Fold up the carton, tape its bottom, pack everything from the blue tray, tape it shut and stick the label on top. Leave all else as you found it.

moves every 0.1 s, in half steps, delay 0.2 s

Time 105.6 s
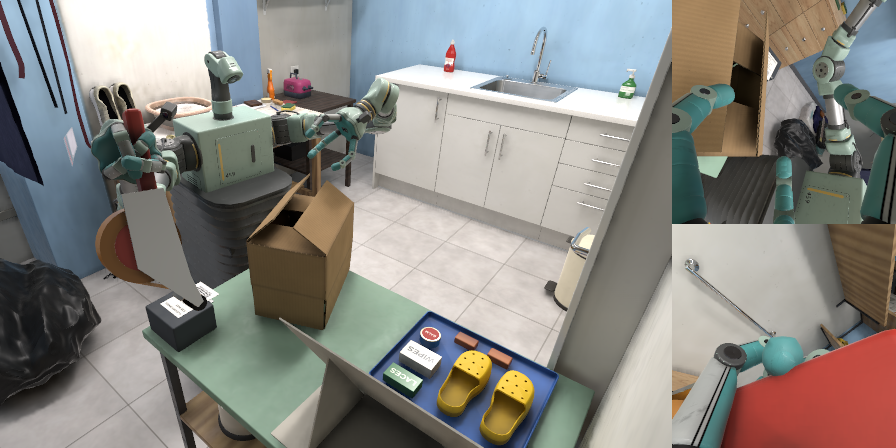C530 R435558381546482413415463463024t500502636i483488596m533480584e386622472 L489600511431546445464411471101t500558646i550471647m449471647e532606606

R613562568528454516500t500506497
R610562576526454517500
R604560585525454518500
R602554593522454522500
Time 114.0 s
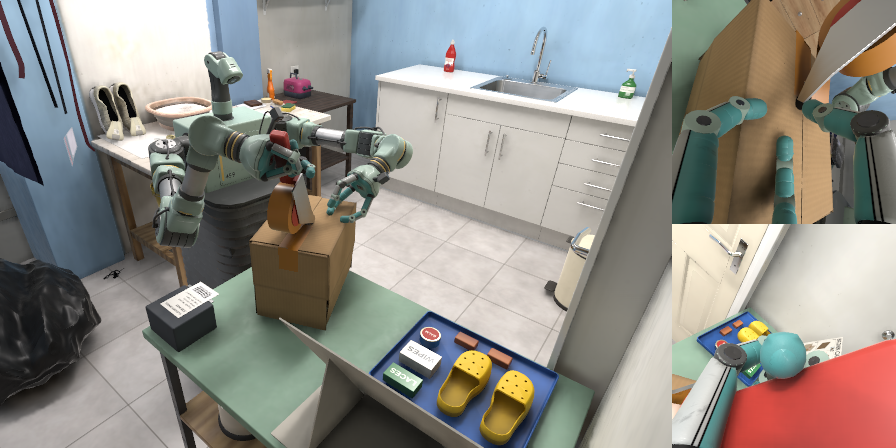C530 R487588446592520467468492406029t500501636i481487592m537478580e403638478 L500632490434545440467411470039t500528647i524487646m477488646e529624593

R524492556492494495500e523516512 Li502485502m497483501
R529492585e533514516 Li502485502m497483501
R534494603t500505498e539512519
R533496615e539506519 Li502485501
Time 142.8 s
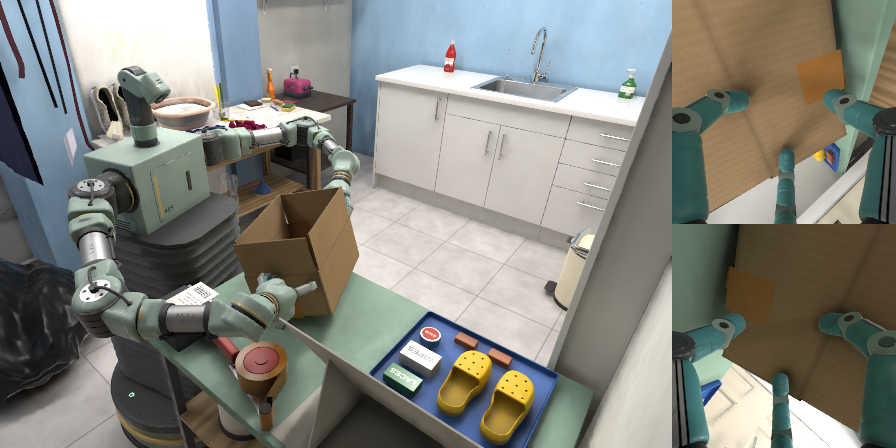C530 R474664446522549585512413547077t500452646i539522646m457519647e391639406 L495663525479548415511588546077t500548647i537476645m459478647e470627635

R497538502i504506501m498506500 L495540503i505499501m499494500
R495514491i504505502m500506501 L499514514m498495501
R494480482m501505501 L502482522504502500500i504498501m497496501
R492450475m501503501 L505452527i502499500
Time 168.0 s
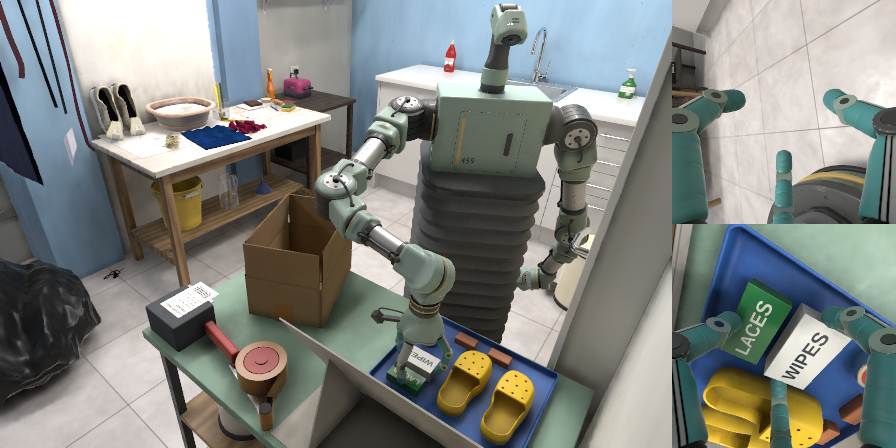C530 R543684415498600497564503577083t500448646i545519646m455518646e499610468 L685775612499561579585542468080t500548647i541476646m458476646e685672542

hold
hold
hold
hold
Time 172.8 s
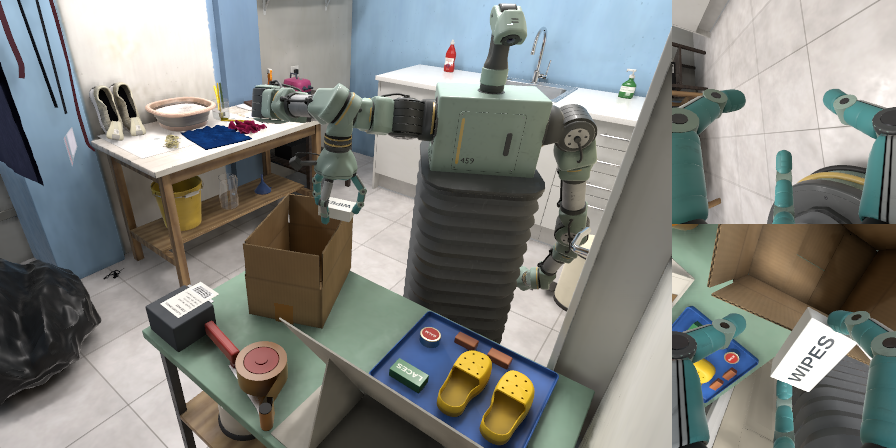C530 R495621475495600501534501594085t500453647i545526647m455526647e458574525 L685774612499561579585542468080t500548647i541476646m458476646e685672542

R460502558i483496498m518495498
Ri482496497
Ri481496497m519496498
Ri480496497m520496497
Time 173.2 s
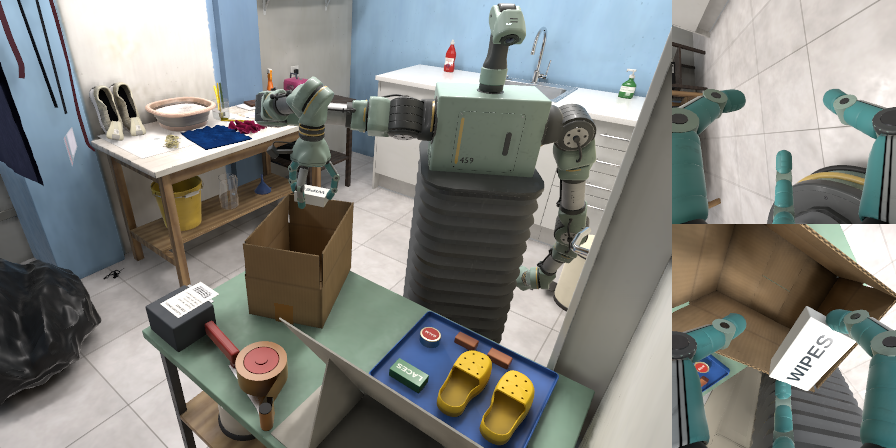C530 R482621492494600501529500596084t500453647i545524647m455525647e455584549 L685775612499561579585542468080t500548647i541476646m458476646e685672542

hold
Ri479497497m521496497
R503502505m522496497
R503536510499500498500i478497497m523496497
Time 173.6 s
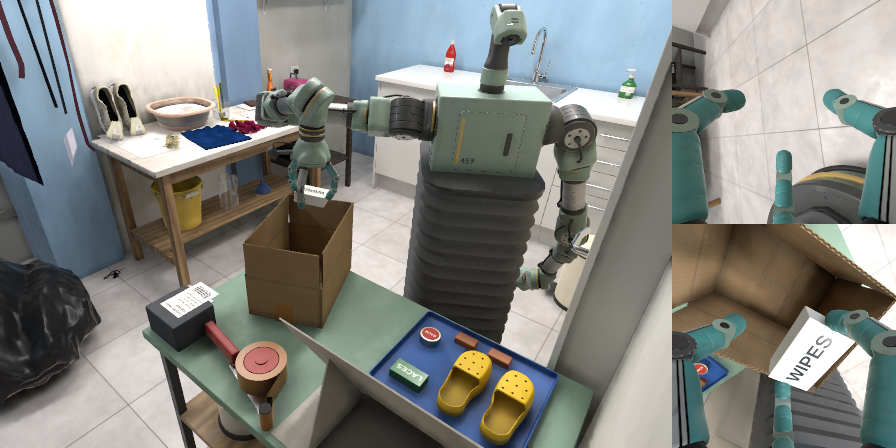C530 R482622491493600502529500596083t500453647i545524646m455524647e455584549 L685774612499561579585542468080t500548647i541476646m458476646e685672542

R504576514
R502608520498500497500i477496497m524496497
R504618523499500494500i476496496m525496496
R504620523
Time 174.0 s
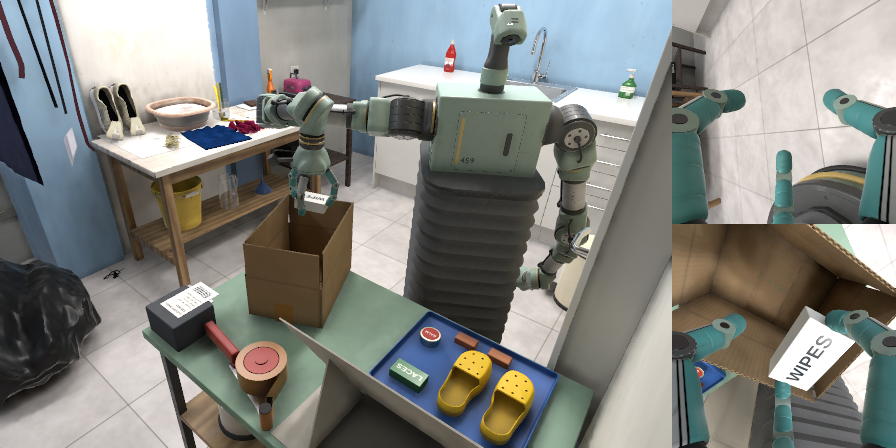C530 R482629493494600502529500596083t500453647i545524646m455524647e455586551 L685774612499561579585542468080t500548647i541476646m458476646e685672542

R506620522497500495500i475497496m526496496
R506620522497500495500i474496496m527496496e508524537
R506620522497500495500m527496495e507522528
R504620519i473496496m528496495e501510513
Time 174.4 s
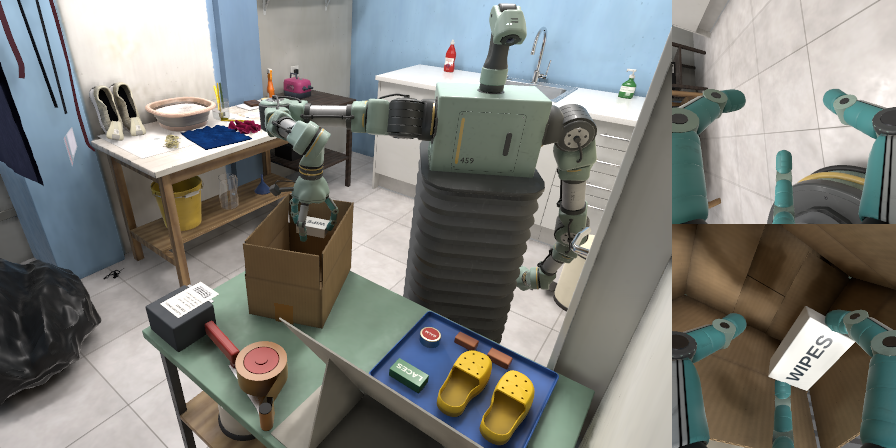C530 R483650496497600502529499596083t500453647i545524646m455524647e456591558 L685774612499561579585542468080t500548647i541476646m458476646e685672542

R503618517498500497500e498496497
R503610512i472496495m529496495e494488478
R502598508i471496495
R502578503i470496495m530495494
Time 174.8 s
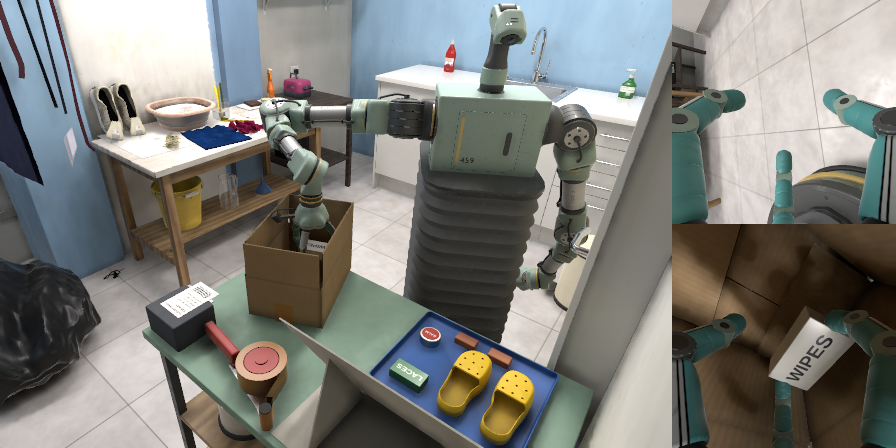C530 R483670499499600501529499596083t500453647i545524646m455524647e457593561 L685774612499561579585542468080t500548647i541476646m458476646e685672543

R503558501t500494500i474499496m526498496
R503532501t500488500i480503498m520502498
R503514501i482504499m519503498
Ri483504499m517504499
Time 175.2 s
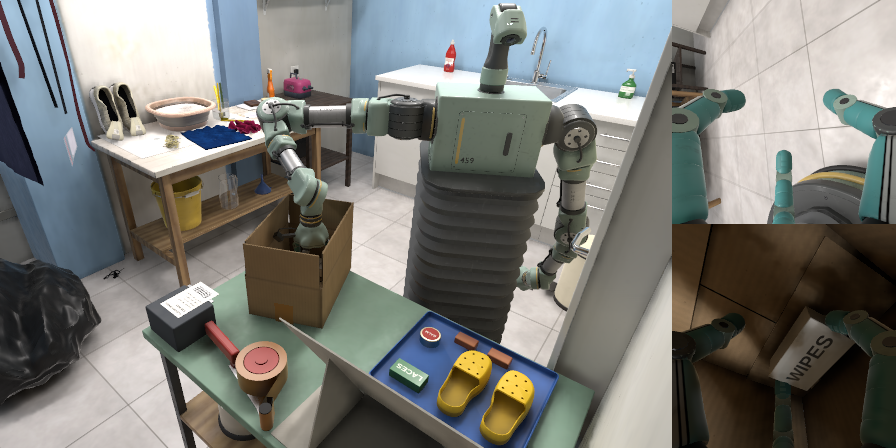C530 R483684500500600500529500596085t500450647i545525647m455524647e456592555 L685774612499561579585542468080t500548647i541476646m458476646e685672543

Ri483503499m516503499
Ri484503499m514503499
Ri485503500m512503500
Ri486503500m511504500
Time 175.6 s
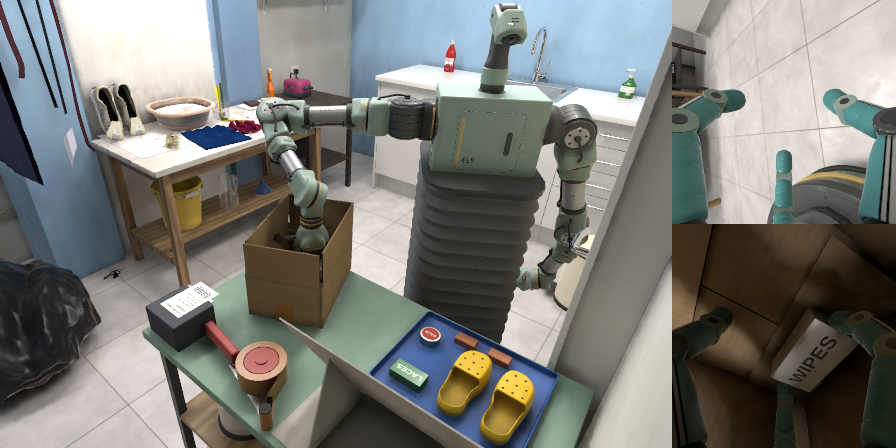C530 R483684499500600500528500596093t500441647i546528647m456527646e456592554 L685775612499561579585542468080t500548647i541476646m458476646e685672543

Ri487503500m510504500
Ri488503500m509503500
Ri489503500m507503500
Ri491502500m506503500
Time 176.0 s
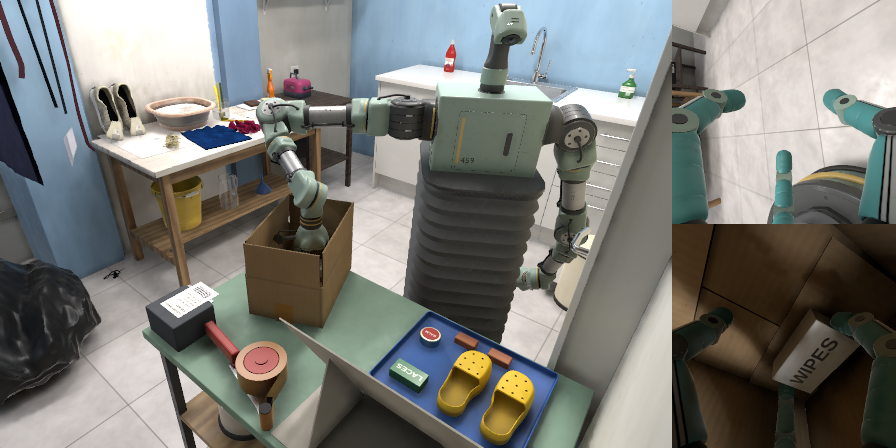C530 R483684499500600500529500596095t500441647i546530647m455529647e456592554 L685775612499561579585542468080t500548647i541476646m458476646e685672543

Ri492502500m505502500
Ri493502500m505502500
Ri494502501m504502501
Ri495501501m503501501
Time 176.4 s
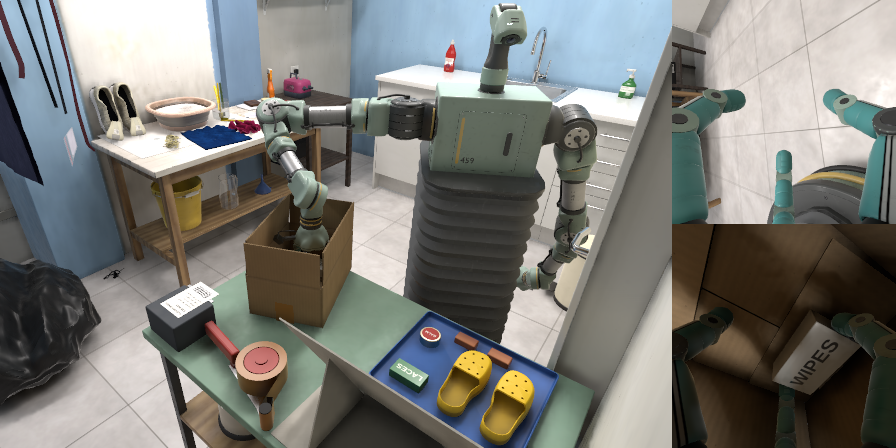C530 R483685499500600500529500596096t500441647i546531647m454531647e456592554 L685775612499561579585542468080t500548647i541476646m458476646e685672543

Ri496501500m503501500
Ri497501500m502500500
R502488503i498501500m501500500
R501434502i499500500
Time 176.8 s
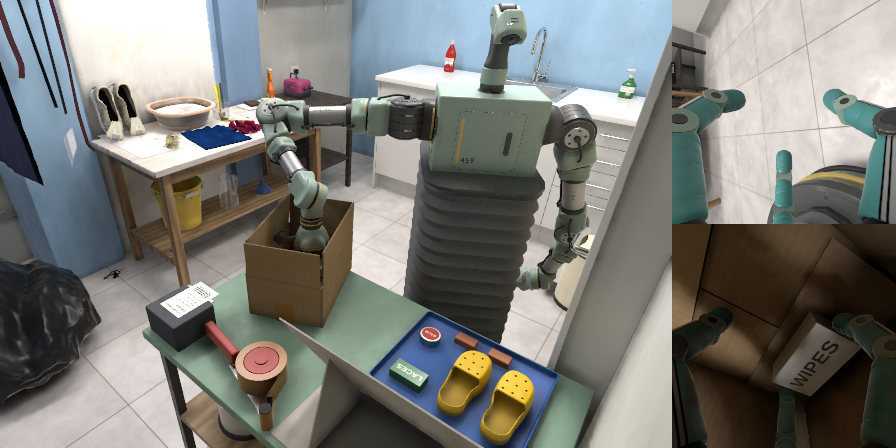C530 R483685499500600500529500596098t500441647i546532647m453532647e456592554 L685775612499561579585542468080t500548647i541476646m458476646e685672543

R500374496i500500499m500499500
R497324488
R496308481i501499500m499498500 L501500502
R496304474i502499500m499498500
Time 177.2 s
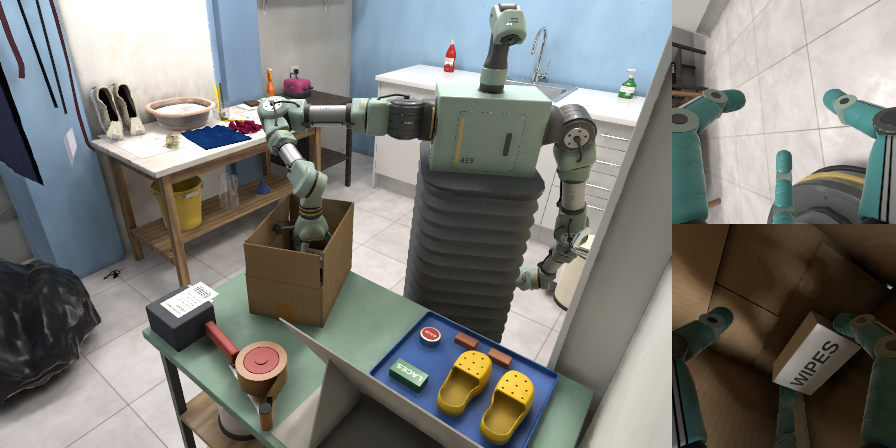C530 R483673499500600500529500596099t500441647i546532647m452532647e456592558 L685774612499561579585542468080t500548647i541476646m458476646e685672543

R499308463t500506500i501496500m498498499
R518326440502506499500i502497500
R544354413502512499500
R577402382502520499500t500503500
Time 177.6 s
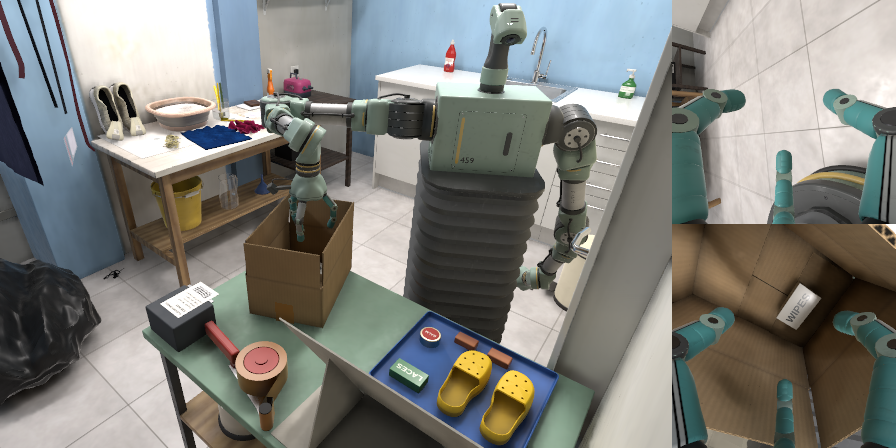C530 R482642494500600499529501596097t500444647i548530647m451529647e457589560 L685775612499561579585542468080t500548647i541476646m458476646e685672543

R601448361502526499500m499501500
R617486349500530500500
R621508347500530500500t500498500i498498500m504498501
R618532351500526500500t500503500i491494500m510494500
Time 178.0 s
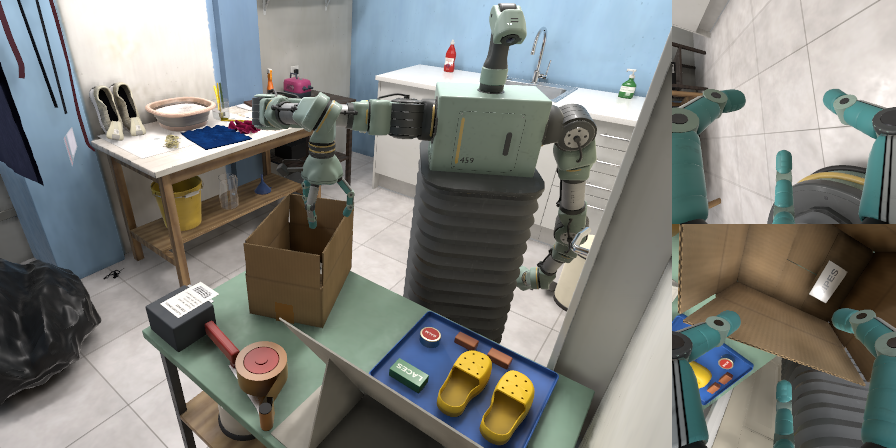C530 R494627475500600500540500592095t500448647i549529647m450529646e455582536 L685774612499561579585542468080t500548647i541476646m458476646e685672543

R615552357500522500500t500503500i496497500m504497500
R613572361498518501500t500503500i496498500m504498500
R609582363497516499500t500502500i497498500m503498500
R608588364497514499500t500507499i489494499m511494499
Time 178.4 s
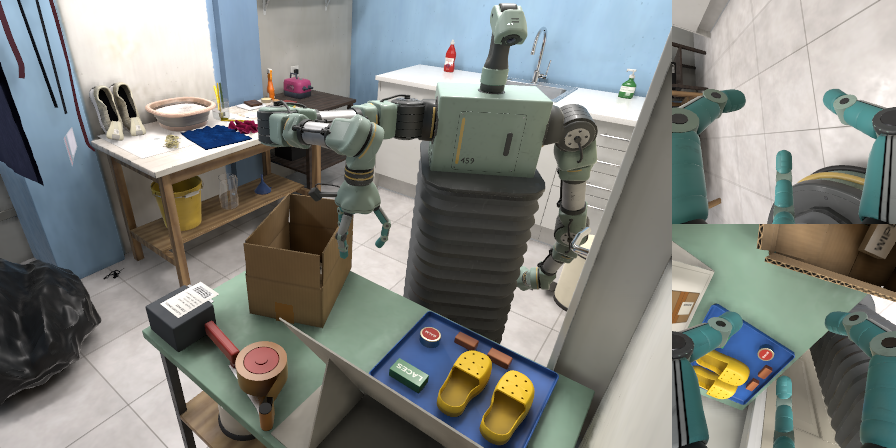C530 R513632450500600501553499585085t500450647i544525647m456525647e464581504 L685774612499561579585542468080t500548647i541476646m458476646e685672543

R606590365497514499500t500502500i497499500m503498500
R604590366497512499500i501501500m499500500
R599586374497512499500
R570562410
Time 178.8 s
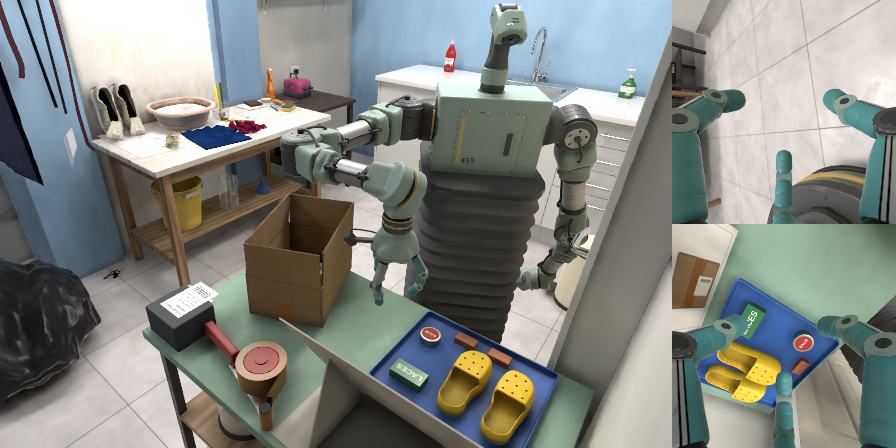C530 R531647427500600501560499580073t500454646i538522647m462522646e480589480 L685774612499561579585542468080t500548647i541476646m458476646e685672543

R537532452497506502500m499501500
hold
hold
R497498502
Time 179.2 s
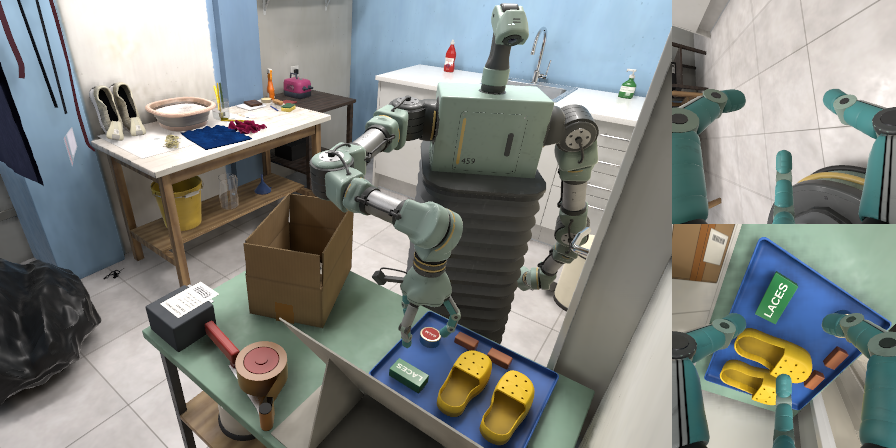C530 R543657413500600501564499577079t500453647i541524647m459524647e497596467 L685775612499561579585543468080t500548647i541476646m458476646e685672543

hold
R499532498
R499592498
R498636501
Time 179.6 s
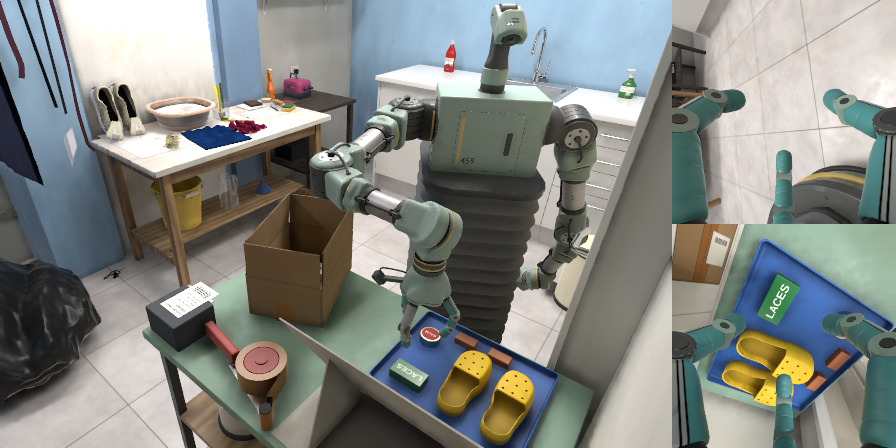C530 R543657413500600500564500577079t500453647i541524647m459524647e497597467 L685774612499561579585542468080t500548647i541476646m458476646e685672543

R499642503
R498616501
R499586503
R498554501t500503500i497498500m503498500
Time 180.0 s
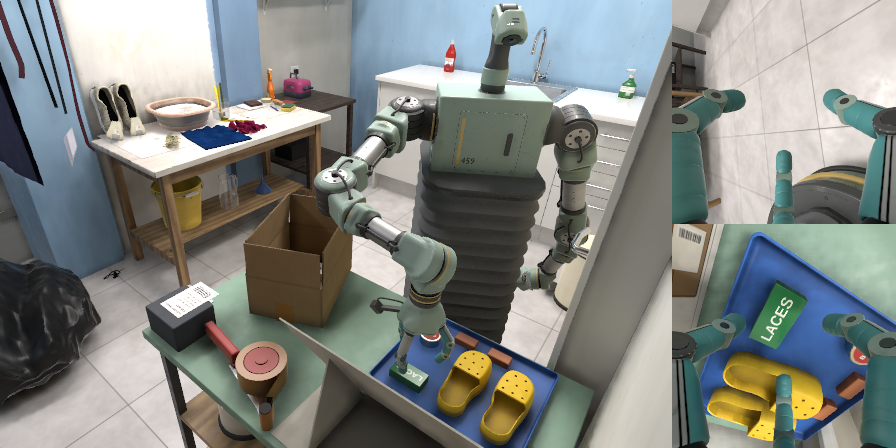C530 R542677413500600501564500577079t500453647i541524647m459524647e500607467 L685774612499561579585542468080t500548647i541476646m458476646e685672543

R497528499t500507499i491495499m509495499
Rt500505500i496497500m504498500
Rt500505500i496497500m504498500
Rt500504500i496498500m504498500
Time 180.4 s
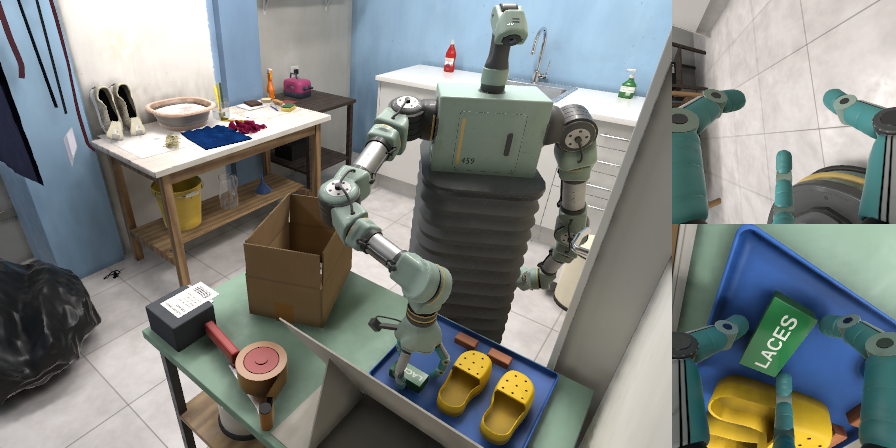C530 R542687412500600500564500577069t500457646i536521646m463521646e502614468 L685775612499561579585542468080t500548647i541476646m458476646e685672543

Rt500505500i496498500
Rt500505500i496498500m504498500
Rt500505500i496498500m504498500
Rt500505500i496498500m504498500
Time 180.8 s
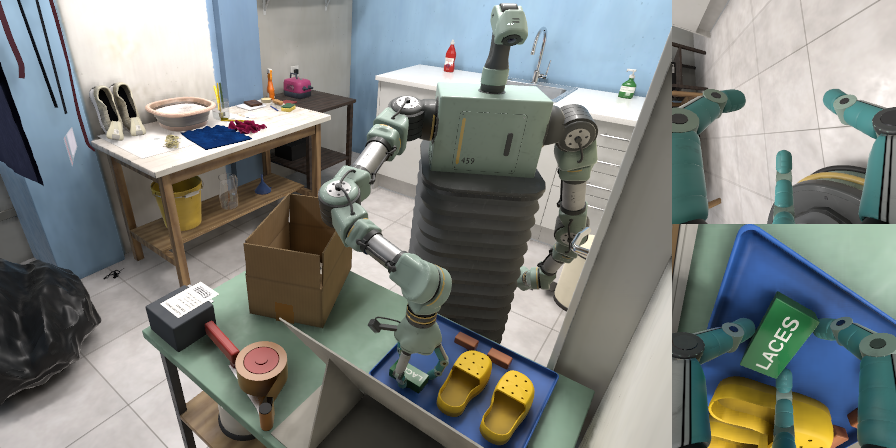C530 R542687412500600500564500577059t500462646i533519646m467519646e502615468 L685775612499561579585542468080t500548647i541476646m458476646e685672543

Rt500499500i496497500m504497500
Rt500499500i501500500
Rm504497500
Rt500505499i497498499m502499499
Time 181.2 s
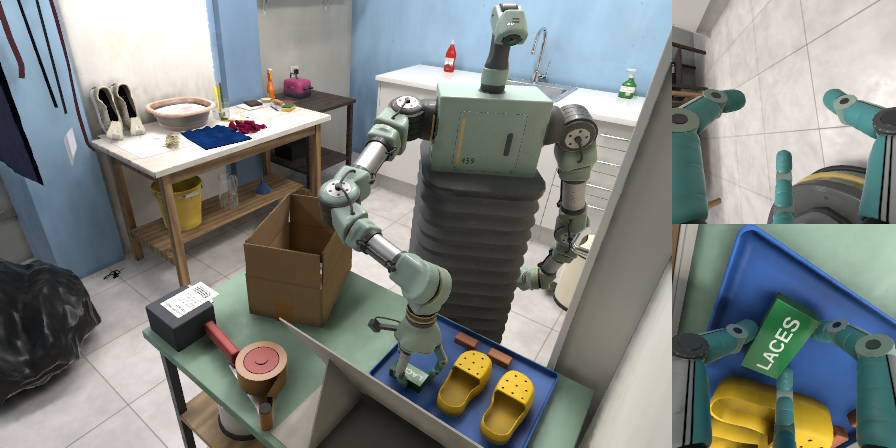C530 R542687412500600500564500577054t500464647i529518647m471518646e502615468 L685775612499561579585542468080t500548647i541476646m458476646e685672543

Rt500510498i489493497m508495498
Rt500515496i483490494m513491495
Rt500515495i485490494m514489494
R500490500t500517495i490491496m513488494
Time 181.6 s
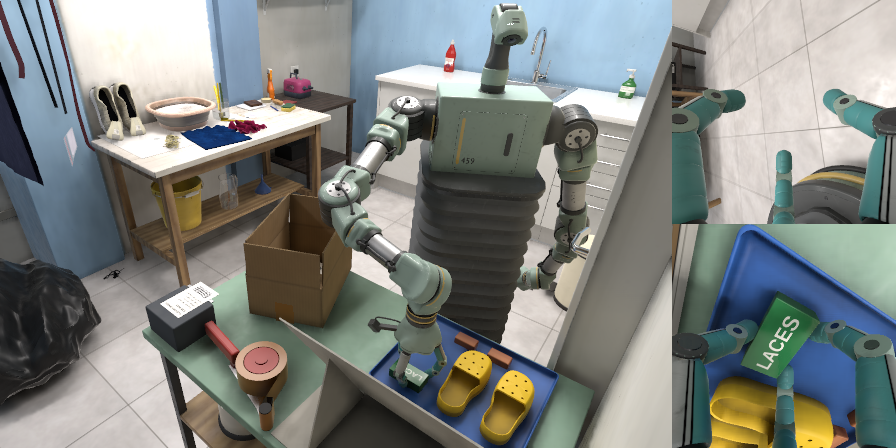C530 R542687412500600500564500577048t500465647i526516646m474517646e502615468 L685775612499561579585542468080t500548647i541476646m458476646e685672543

R498480501t500516495i492490496m509491495
R495442508500498500500m506491497
R485390523500494500500m503491498
R470348543502490499500
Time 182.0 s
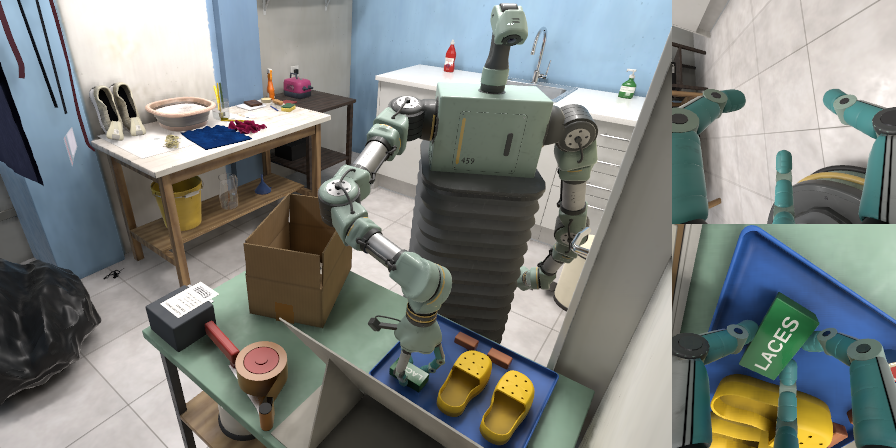C530 R542686412500600500564500577037t500465647i517515643m484515643e502614468 L685775612499561579585542468080t500548647i541476646m458476646e685672543

R450334572503486501500i497490497
R433340595505482501500
R424348610505480501500
R421352614507480500500i498489498m502490498
